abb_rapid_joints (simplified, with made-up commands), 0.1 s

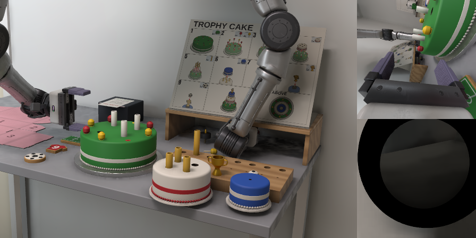R joints -23 28 -58 59 -81 -100 -23, 77 -394 55, 76 -64 0, -64 -76 0, 14. L joints -3 21 -40 68 103 -96 -37, 148 96 110, -64 -77 0, 0 0 -100, 94. Torso joints 608. Base. Camera -1219 235 465, 92 -29 -26, -29 -96 4
T_ROB_R: MoveAbsJ [-22.7,28.3,-58.4,59.3,-80.8,-100.3,-22.7], v10, fine, tool0;
T_ROB_R: g_MoveTo 14.3;
T_ROB_L: MoveAbsJ [-2.5,21.1,-40.4,68.0,103.1,-96.3,-36.9], v10, fine, tool0;
T_ROB_L: g_MoveTo 94.0;
Set_torso [607.6];
Set_base [0.0,0.0,0.0];

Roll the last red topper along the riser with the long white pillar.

T_ROB_R: MoveAbsJ [-22.3,27.6,-58.4,57.8,-80.8,-100.1,-21.9], v60, fine, tool0;
T_ROB_R: g_MoveTo 9.3;
Set_base [-0.1,-0.1,0.0];
